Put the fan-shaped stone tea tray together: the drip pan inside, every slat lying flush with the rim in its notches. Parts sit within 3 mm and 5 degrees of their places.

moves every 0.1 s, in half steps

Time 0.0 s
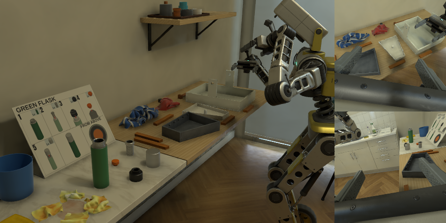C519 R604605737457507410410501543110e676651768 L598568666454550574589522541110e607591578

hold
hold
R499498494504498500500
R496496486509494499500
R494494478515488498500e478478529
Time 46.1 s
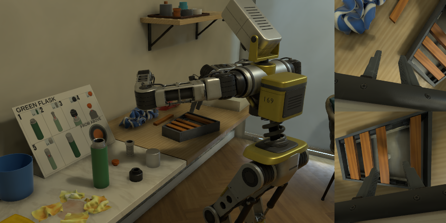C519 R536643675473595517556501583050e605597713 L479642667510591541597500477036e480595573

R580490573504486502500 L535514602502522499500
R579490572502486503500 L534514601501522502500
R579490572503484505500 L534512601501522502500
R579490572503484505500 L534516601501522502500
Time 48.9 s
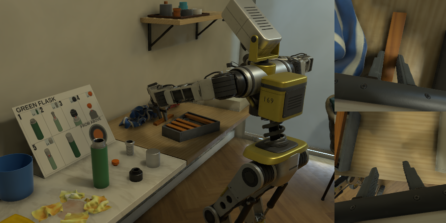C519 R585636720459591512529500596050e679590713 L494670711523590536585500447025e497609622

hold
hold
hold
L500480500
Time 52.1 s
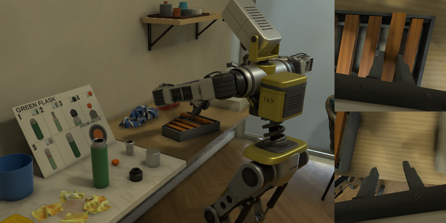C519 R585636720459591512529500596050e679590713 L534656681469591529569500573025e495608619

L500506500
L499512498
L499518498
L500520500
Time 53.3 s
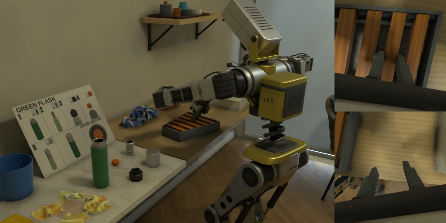C519 R585636720459591512529500596050e679590713 L534661681469590530569500573025e495611618

L500502500500500500508
hold
hold
L500494500
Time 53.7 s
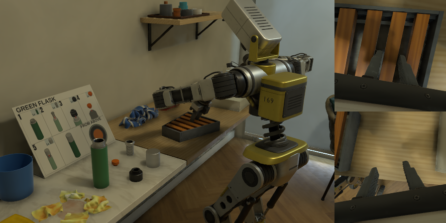C519 R585636720459591512529500596050e679590713 L534661681469590530569500573033e495611618

L500482500
L496462498
L489444493500504500500
L473440479500512500517
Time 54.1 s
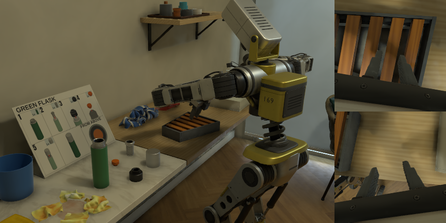C519 R585636720459591512529500596050e679590713 L532654680469590530569500572033e494607618

L451444460500524500500
L433456446500530500500e443456399
L427468439500532500500
L425478435498532501500
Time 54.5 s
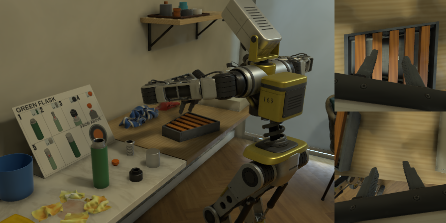C519 R585636720459591512529500596050e679590713 L520644670476590536582500557050e483599598

L422484435498532501500
L422486435500534500500
L422486435500534500500
L422486435498532501500
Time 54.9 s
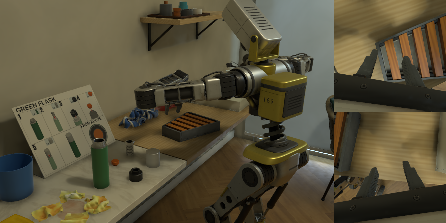C519 R585636720459591512529500596050e679590713 L503640655485590540594500534050e481593568

L423486436498532501500
L425486435500532500500
L427488439500530500500
L437490449498522501500
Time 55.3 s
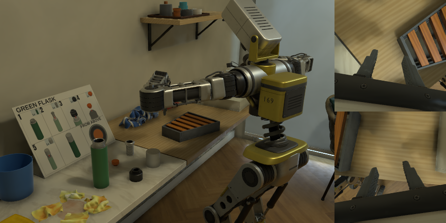C519 R585636720459591512529500596050e679590713 L487637642495590542599500512050e487588546

L455492464498512501500
L475496478500506500500
L490498492
hold
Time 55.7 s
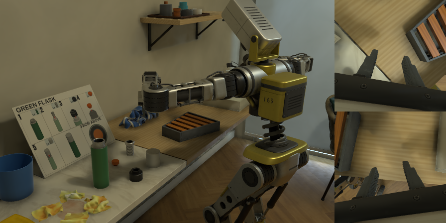C519 R585636720459591512529500596050e679590713 L480636636497590543600500506050e490586541

hold
L500500500
hold
hold
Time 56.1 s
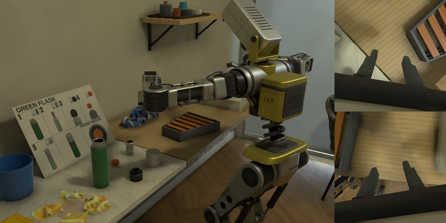C519 R585636720459591512529500596050e679590713 L480636636497590543600500506050e490586541

hold
hold
hold
hold
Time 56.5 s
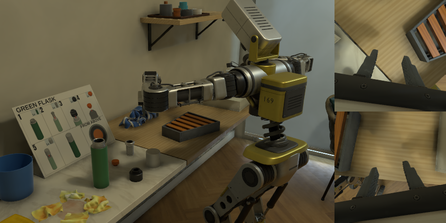C519 R585636720459591512529500596050e679590713 L480636636497590543600500506050e490586541

hold
hold
hold
hold
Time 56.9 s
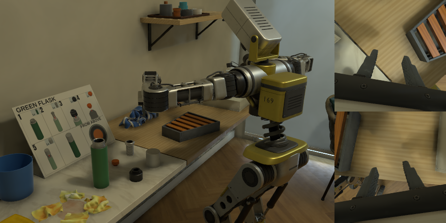C519 R585636720459591512529500596050e679590713 L480636636497590543600500506050e490586541

hold
hold
hold
hold
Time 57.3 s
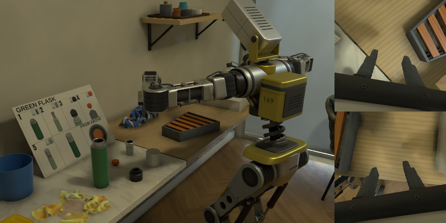C519 R585636720459591512529500596050e679590713 L480636636497590543600500506050e490586541

done
